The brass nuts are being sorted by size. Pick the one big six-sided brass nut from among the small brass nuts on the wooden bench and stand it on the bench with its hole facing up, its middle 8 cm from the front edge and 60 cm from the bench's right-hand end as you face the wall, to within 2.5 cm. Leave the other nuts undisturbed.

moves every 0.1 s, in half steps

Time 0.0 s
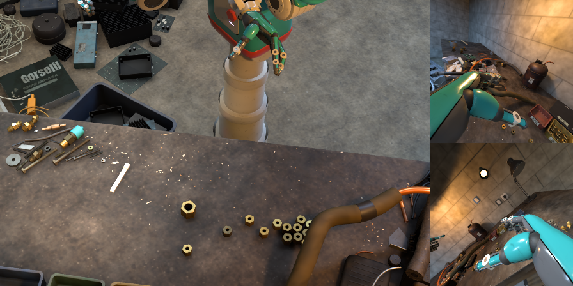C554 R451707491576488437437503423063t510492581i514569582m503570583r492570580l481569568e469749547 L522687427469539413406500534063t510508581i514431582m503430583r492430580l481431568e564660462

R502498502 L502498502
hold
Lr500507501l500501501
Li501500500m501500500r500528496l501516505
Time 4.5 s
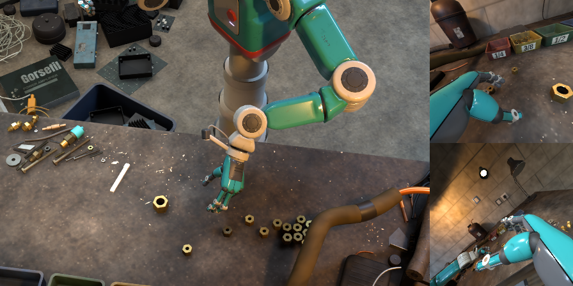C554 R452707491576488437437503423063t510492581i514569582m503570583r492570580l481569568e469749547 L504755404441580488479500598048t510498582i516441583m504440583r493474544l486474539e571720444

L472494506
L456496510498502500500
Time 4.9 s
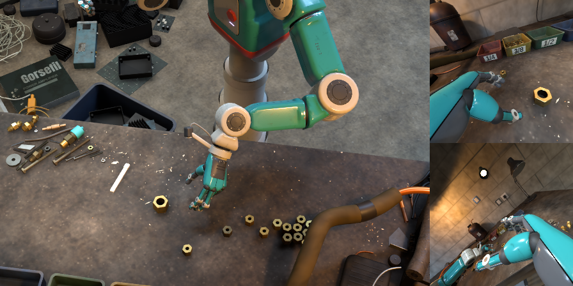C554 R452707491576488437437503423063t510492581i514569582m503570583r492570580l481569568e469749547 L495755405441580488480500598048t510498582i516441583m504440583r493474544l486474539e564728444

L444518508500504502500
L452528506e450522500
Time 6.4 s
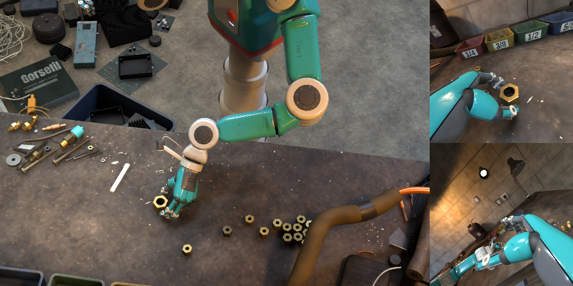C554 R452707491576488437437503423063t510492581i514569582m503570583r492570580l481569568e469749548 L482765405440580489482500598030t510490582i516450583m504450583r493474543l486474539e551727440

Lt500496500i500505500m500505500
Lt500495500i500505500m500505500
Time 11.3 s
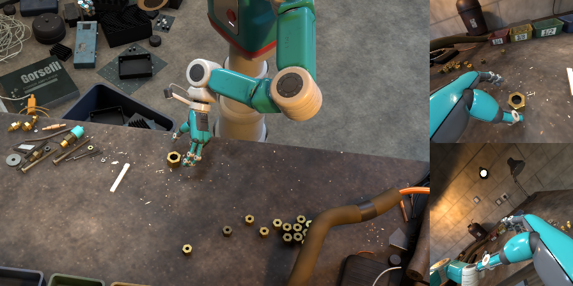C554 R452707491576488437437503423063t510492581i514569582m503570583r492570580l481569568e469749548 L491756432446580473455500589054t510501582i515437583m504437583r494473543l486474539e545716436

L530422490500478500500
L532420486500474500500
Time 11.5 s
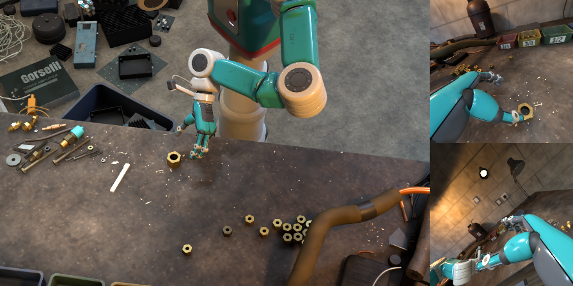C554 R452707491576488437437503423063t510492581i514569582m503570583r492570580l481569568e469749548 L494748430449580469448500585055t509502582i515437583m504437583r494473543l486474539e547713435

L532430484498476500500
L530444482498480500500
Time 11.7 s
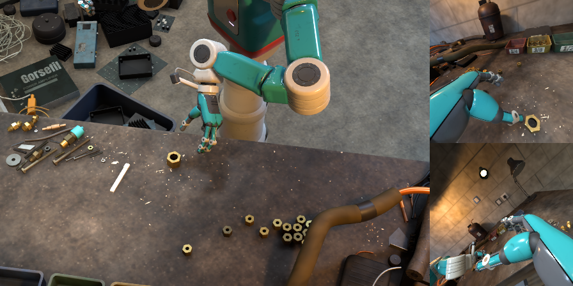C554 R452707491576488437437503423063t510492581i514569582m503570583r492570580l481569568e469749548 L497741428451580464441500581055t509502582i515437583m504437583r494473543l486474539e549710435

L524458484500484500500
L516472490500488500500
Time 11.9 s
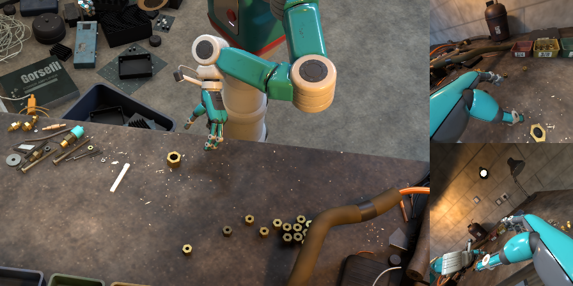C554 R452707491576488437437503423063t510492581i514569582m503570583r492570580l481569568e469749547 L499737426453580462437500577055t509502582i515437583m504437583r494473543l486474539e551708435

L508486496
hold
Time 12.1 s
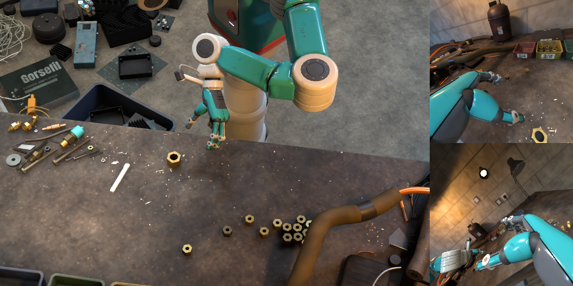C554 R452707491576488437437503423063t510492581i514569582m503570583r492570580l481569568e469749547 L500736426454580461435500576055t509502582i515437583m504437583r494473543l486474539e551707435

hold
hold
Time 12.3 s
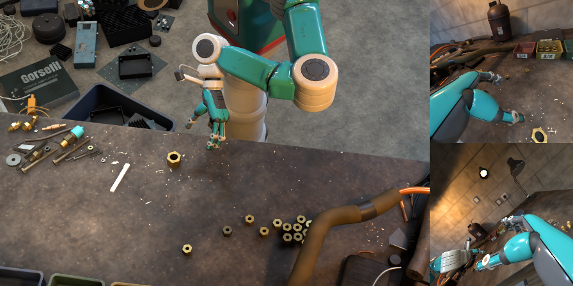C554 R452707491576488437437503423063t510492581i514569582m503570583r492570580l481569568e469749547 L500736426454580461435500576055t509502582i515437583m504437583r494473543l486474539e551707435

hold
hold
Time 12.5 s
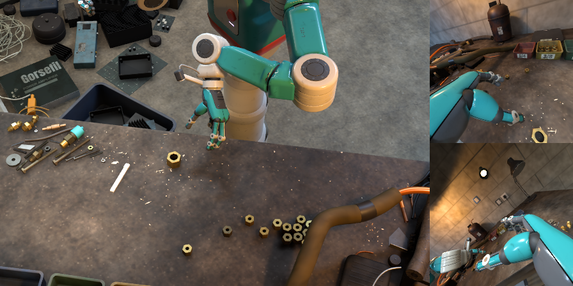C554 R452707491576488437437503423063t510492581i514569582m503570583r492570580l481569568e469749547 L500736426454580461435500576055t509502582i515437583m504437583r494473543l486474539e551707435

L500500502
hold
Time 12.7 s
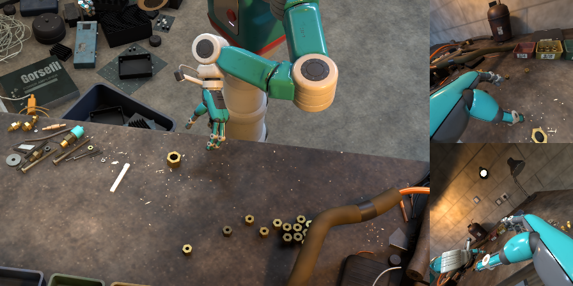C554 R452707491576488437437503423063t510492581i514569582m503570583r492570580l481569568e469749547 L500736426454580461435500576055t509502582i515437583m504437583r494473543l486474539e551707435

hold
hold
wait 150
done
